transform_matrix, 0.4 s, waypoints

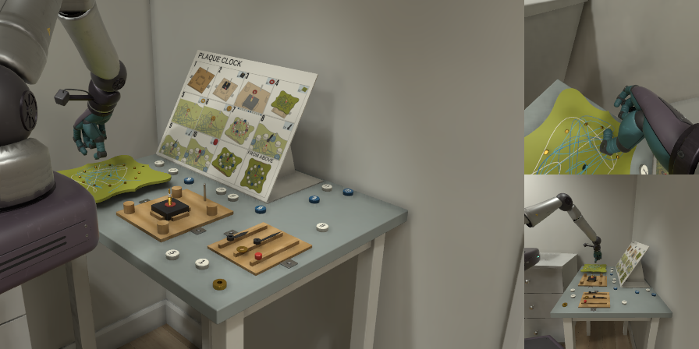R 515 427 42, -1 -10 -100, 17 98 -10, 30, tips 16 15 107, 16 78 108, 6 43 74, -10 40 66, -21 39 59. Base. Camera -263 -646 507, 75 55 -37, 59 -81 2
matrix: -0.986 0.167 -0.012 0.515 0.167 0.981 -0.097 0.427 -0.005 -0.098 -0.995 0.042; gripper: 0.030; thumb: 0.016 0.015 0.107; index: 0.016 0.078 0.108; middle: 0.006 0.043 0.074; ring: -0.010 0.040 0.066; little: -0.021 0.039 0.059
base: 0.000 0.000 0.000

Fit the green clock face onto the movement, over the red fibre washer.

matrix: -0.986 0.167 -0.020 0.514 0.168 0.981 -0.098 0.425 0.004 -0.100 -0.995 0.018; thumb: 0.015 0.016 0.107; middle: 0.006 0.044 0.073
